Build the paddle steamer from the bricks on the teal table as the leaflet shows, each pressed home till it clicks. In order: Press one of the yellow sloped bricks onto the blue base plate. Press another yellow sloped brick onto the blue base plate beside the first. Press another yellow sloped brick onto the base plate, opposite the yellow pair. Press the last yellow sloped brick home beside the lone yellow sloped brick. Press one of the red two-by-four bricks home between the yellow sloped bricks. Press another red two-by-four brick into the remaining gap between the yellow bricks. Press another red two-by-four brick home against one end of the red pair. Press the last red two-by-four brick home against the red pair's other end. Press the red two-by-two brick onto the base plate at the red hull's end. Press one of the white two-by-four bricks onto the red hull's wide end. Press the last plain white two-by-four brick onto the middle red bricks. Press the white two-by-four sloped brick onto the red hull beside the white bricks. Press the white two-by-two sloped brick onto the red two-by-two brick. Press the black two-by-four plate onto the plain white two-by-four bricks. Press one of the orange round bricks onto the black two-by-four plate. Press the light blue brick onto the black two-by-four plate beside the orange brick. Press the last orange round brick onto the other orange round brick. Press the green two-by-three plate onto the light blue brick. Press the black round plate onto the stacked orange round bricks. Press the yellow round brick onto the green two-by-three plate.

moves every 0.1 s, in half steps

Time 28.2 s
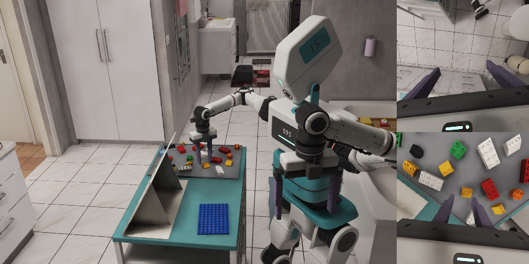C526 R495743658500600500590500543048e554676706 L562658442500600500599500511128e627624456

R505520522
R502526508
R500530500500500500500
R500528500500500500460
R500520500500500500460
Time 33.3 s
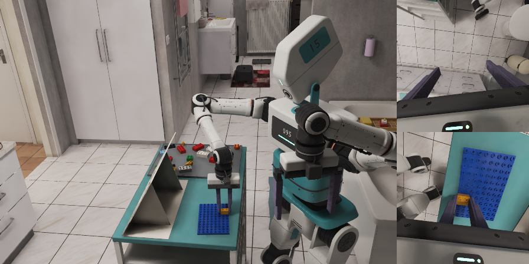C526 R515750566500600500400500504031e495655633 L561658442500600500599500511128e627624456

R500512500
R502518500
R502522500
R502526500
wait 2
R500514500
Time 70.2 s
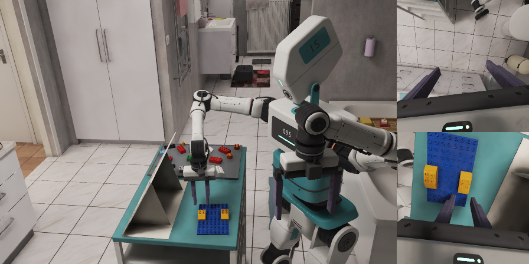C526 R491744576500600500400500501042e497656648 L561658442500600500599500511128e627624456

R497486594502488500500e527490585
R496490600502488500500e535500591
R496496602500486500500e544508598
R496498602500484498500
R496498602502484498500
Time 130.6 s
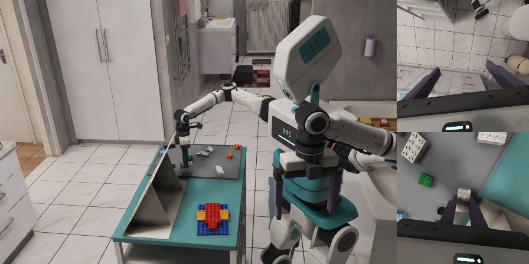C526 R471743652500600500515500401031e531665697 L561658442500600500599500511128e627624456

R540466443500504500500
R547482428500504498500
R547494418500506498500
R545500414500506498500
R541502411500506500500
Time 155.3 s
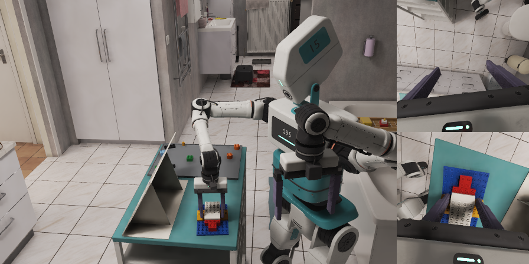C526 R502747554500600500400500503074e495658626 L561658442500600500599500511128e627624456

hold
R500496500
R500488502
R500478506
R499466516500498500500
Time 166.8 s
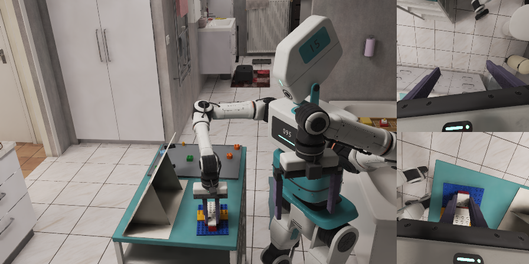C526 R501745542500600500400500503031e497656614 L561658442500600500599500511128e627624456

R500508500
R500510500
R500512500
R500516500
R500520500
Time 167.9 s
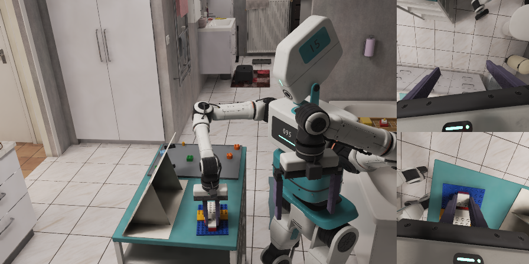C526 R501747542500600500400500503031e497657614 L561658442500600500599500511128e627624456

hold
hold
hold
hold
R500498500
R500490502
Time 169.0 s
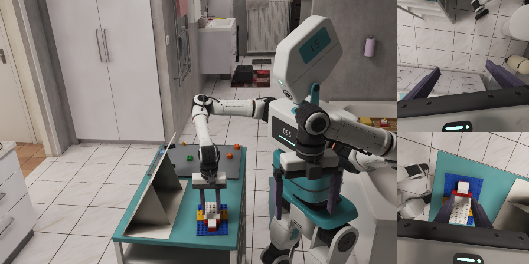C526 R501738549500600500400500503045e496652622 L562658442500600500599500511128e627624456

R493476592504496500500e499476584
R492488602e503488592
R492496604504498498500
R492500604504496498500
R492502606504496500500
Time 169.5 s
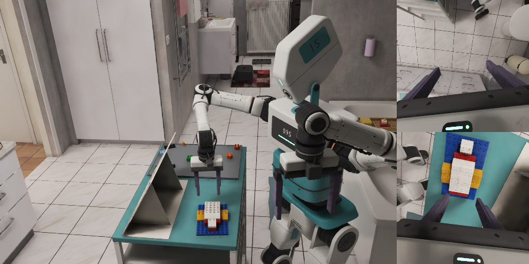C526 R498734579500600502400500499074e498649648 L561658442500600500599500511128e627624456

R492502606504496500500
R490504604504496500500
R488504604504494498500
R484502603e551514592
R482502603504496500500e555516584
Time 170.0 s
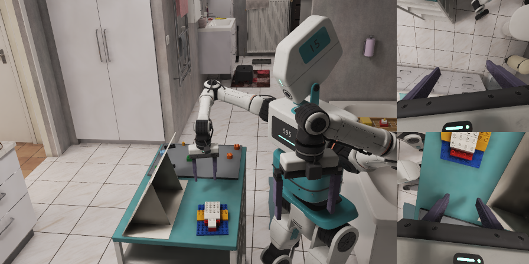C526 R495735608500600504400500495074e509653675 L561658442500600500599500511128e627624456

R480502601504494500500e559526580
R478502601504494500500e561528570
R474504601504496500500
R470504601504496500500
R468504601504496500500
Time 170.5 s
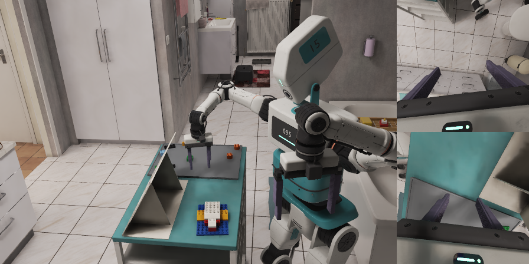C526 R490735633500600506400500490074e527661694 L562658442500600500599500511128e627624456

R466504599504494500500
R462504599504494500500
R460502597504496502500
R457502594504496502500
R455504594504494500500
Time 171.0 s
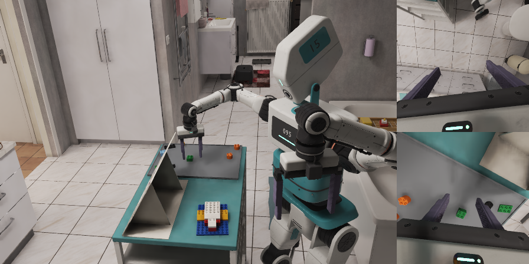C526 R478736662499600508401500485074e539667701 L562658442500600500599500511128e627624456

R453506594504494500500
R451504592504496502500
R449502590504496502500
R447504588504496502500
R443504588504496502500
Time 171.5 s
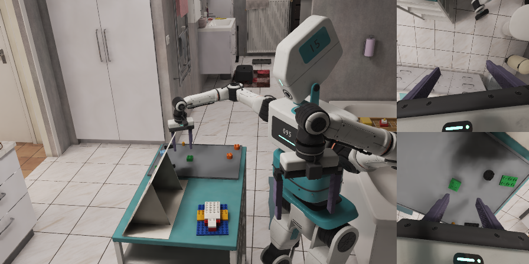C526 R465738688498599510402500481074e539667701 L562658442500600500599500511128e627624456

R441504588504496502500
R443506588504496502500
R443506586504496502500
R445508580504496502500e449480466 Le500500500
R451510572
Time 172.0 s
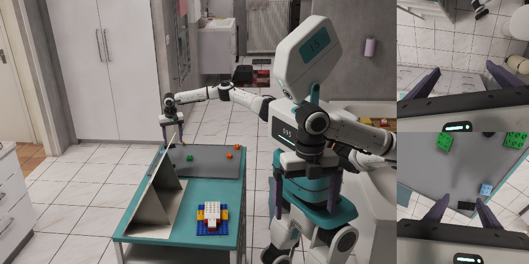C526 R452740709499599512403501478074e528663695 L562658442500600500599500511128e627624456

R458508560502498504500
R468516543502498502500
R477516525
R485512513
R494506506
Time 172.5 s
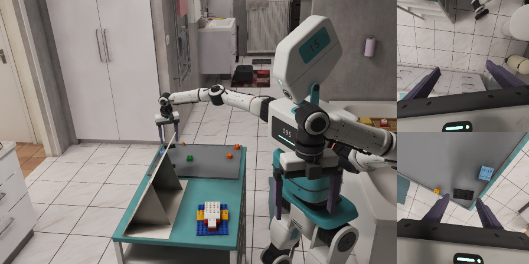C526 R445743720497599512403500477074e516664685 L561658442500600500599500511128e627624456

hold
hold
R500514500500498500500
R500526500
R500528500
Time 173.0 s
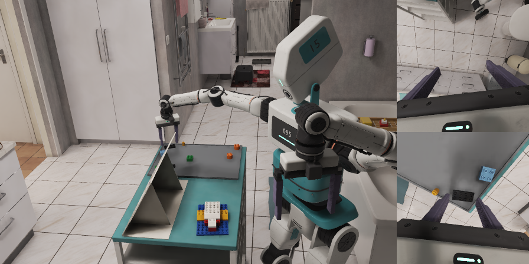C526 R445747720497599512403500476074e516665684 L561658442500600500599500511128e627624456

R500524500
R500518500
R498512500
hold
hold
hold
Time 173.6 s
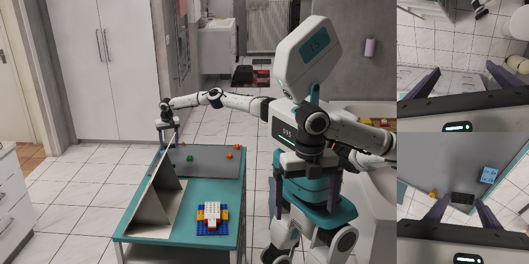C526 R445750720497599512403500476074e515667683 L561658442500600500599500511128e627624456

R502500500500500500460
R502500500500500500460
R500500500500500500460
hold
R500500500500500500460
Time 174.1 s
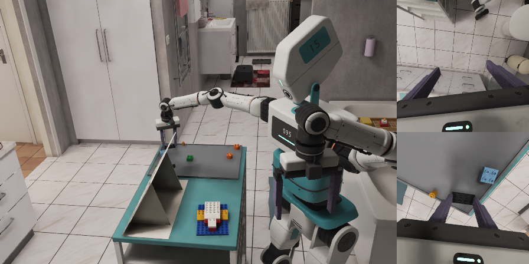C526 R445750720497599512403500476057e515667683 L561658442500600500599500511128e627624456

R500500500500500500490
R500500500500500500490
R500500500500500500490
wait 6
R502490498
R504480492500498500500
R513472480500496500500
R521468467500494500500
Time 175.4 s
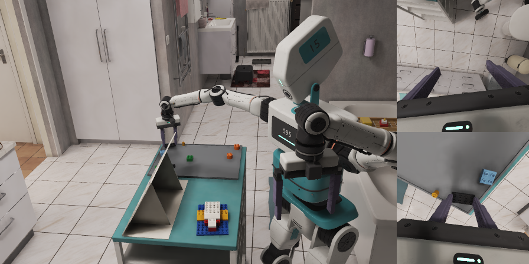C526 R446747718497599513403500474057e519664687 L561658442500600500599500511128e627624456

R530468447500490500500
R539472431500488500500
R547480422498484498500
R551486414498482498500
R553492410498480498500
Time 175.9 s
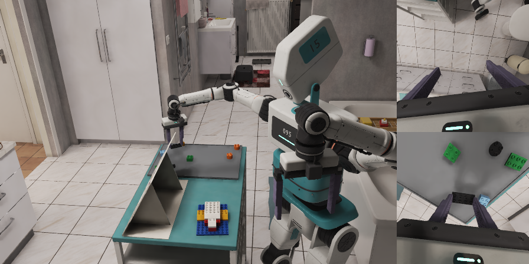C526 R457740699494599513407499462057e535666699 L562658442500600500599500511128e627624456

R553494410498478498500
R553494410498476498500
R551494408498474498500
R551496408498474496500
R549496406498474496500
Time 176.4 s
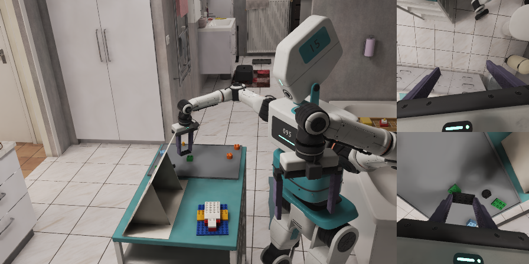C526 R469738677491599511417499444057e542668703 L562658442500600500599500511128e627624456

R545496406498474498500
R545498406498472498500
R544498404498472496500
R540496403500472498500
R538496403500472498500
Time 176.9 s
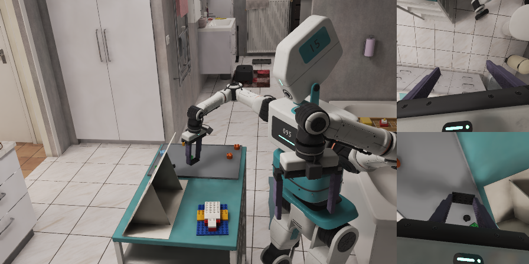C526 R481736651490599509433500425057e537666700 L562658442500600500599500511128e627624456

R536496401498472498500
R534496401498472498500e445478462
R532496401498472500500e440472454
R530496401498474500500e436470446
R528496401498474498500e434468436
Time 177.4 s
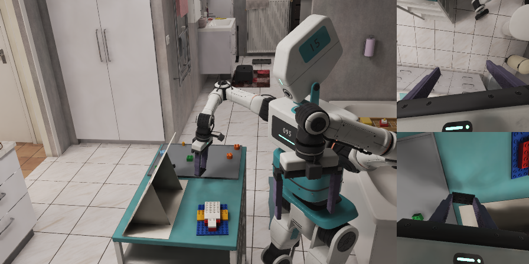C526 R491735622488599506457500410057e521659689 L562658442500600500599500511128e627624456

R524496399498474498500e435472428
R522496399500476500500e435476416
R522498399498478500500e443478414
R522498399498478500500
R520498399498478500500
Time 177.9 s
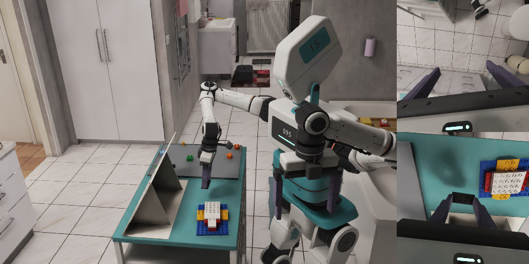C526 R497734594487599503479500402057e504652665 L561658442500600500599500511128e627624456

R520500401498480500500
R517502411498482500500
R515504422498486500500e483494421
R512508438498490500500
R510510454498492500500
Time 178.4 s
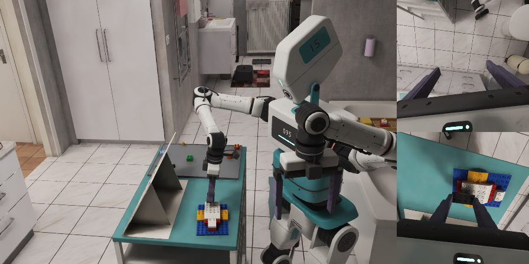C526 R501735571487599501494500400057e497651642 L561658442500600500599500511128e627624456

R505512470
R503510482500498500500
R500508492
R500506496
hold
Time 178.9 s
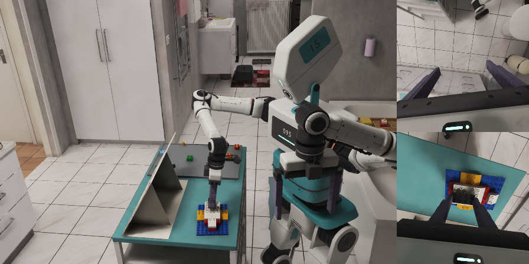C526 R502738566487599501496500400057e496652637 L561658442500600500599500511128e627624456

R500502500
hold
hold
R500504500
R500508500
R500508500
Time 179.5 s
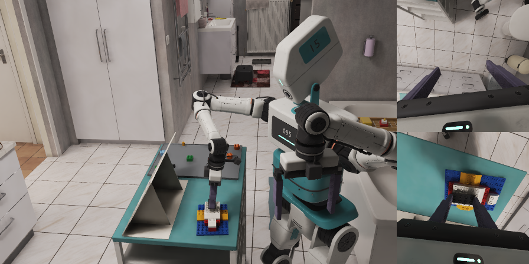C526 R502739566487599501496500400057e496653637 L562658442500600500599500511128e627624456

R500508500
R502508502
R500510502
R500514500
R500522500
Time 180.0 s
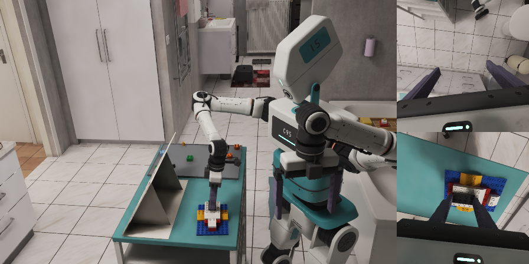C526 R502740566487599501496500400057e495654637 L562657442500600500599500511128e627624456

R500530500
R500536500
R500532500
hold
hold
R500516500
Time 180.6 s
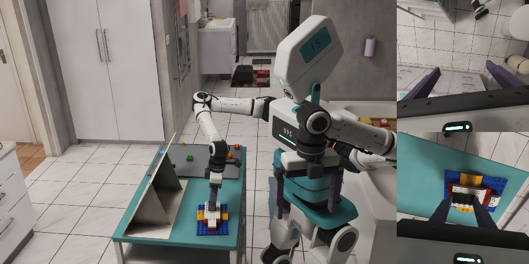C526 R502741566486599501496500400057e495654636 L562657442500600500599500511128e627624456

R500504500500500498511
R500502500
R500500500
hold
R500500500
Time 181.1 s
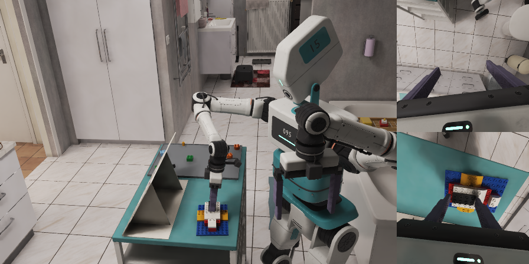C526 R502741566487599501496500400068e495654636 L562658442500600500599500511128e627624456

R502492506
R503482514
R505478528500504498500
R508482546500506496480
R512486566500508496500e514488567
